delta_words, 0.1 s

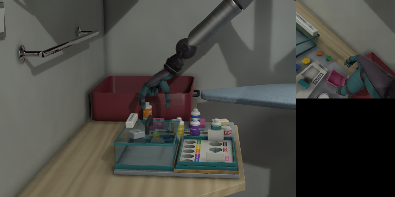R 19 438 1776, 0 100 0, -100 0 3, 73, tips 15 3 125, 24 91 126, 6 91 125, -10 40 66, -22 39 60. Base. Camera 541, 0 23 97, 100 2 0

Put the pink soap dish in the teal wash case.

R right 2 down 24 near 3 tipaway 0 open 1t500500500m501500500l500500500
